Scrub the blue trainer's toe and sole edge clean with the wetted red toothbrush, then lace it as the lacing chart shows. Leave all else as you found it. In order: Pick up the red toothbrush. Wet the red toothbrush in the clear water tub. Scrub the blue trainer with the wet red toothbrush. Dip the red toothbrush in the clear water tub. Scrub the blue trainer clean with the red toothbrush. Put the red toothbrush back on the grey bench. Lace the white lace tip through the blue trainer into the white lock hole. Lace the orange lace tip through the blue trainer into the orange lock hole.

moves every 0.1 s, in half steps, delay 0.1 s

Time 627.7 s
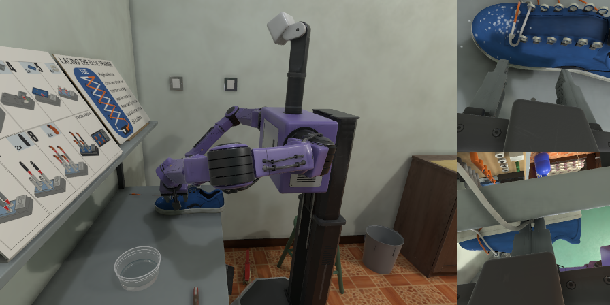C518 R462644522521545413597500523004e508564595 L449626465493579561599500511059e500552369

R500500500501500502500
R499502498510500503500
R499502498518500504500
hold
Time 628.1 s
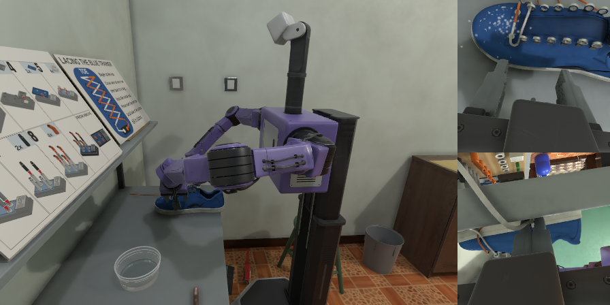C518 R462644522520547414597500523004e508564595 L449626465493579561599500511059e500552369

R500502500510500503500
R500502500
hold
hold
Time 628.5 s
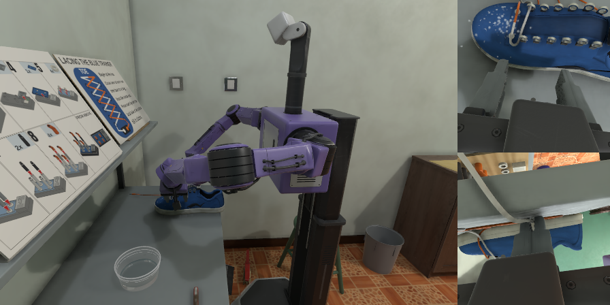C518 R462644521520553417597500523004e509562596 L449626464493579561599500511059e500552369

R499476498503500500500
R495452494504500499500
R481426474506500501500
R469414453506500501500
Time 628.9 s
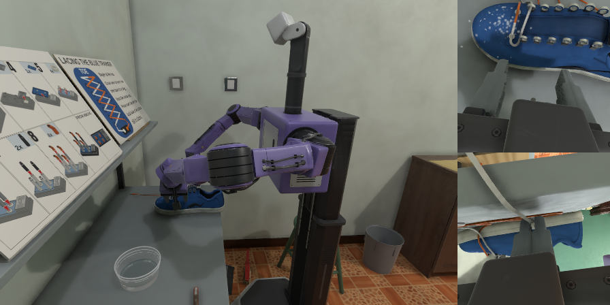C518 R461641521519554418597500523004e511561597 L449626465493579561599500511059e500552369

R455408434506500501500
R446408425506500501500e463464475
R447416422507500500500e455468468
R451426422509500499500
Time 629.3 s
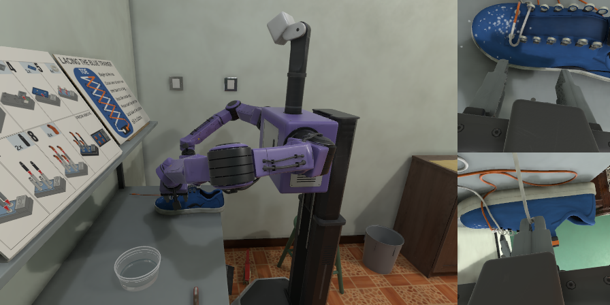C518 R455626512519557420597500523004e507555595 L449626465493579561599500511059e500552369

R463446421508502494500
R473466421509502491500
R481490422509504489500
R490506424509504486500
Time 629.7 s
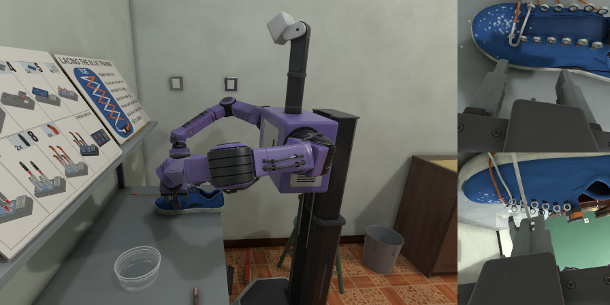C518 R448616498521560423597496523004e498549587 L449626465493579561599500511059e500552369

R494518426510506483500
R499520430508504484500
R498516450506504488500
hold
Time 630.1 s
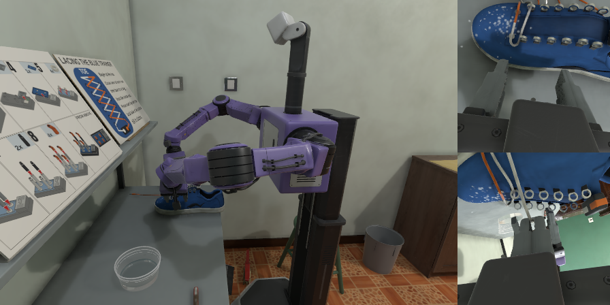C518 R446618486525563426597485520004e489547577 L449626465493579561599500511059e500552369

hold
hold
hold
hold
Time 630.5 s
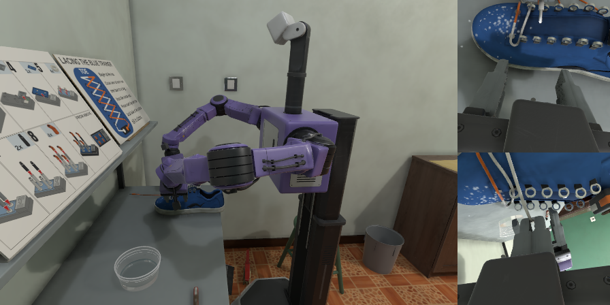C518 R446619482526563427597482519004e487547574 L449626465493579561599500511059e500552369

hold
hold
R500508497 L500500500500500500460
R501516494 L500500500500500500460
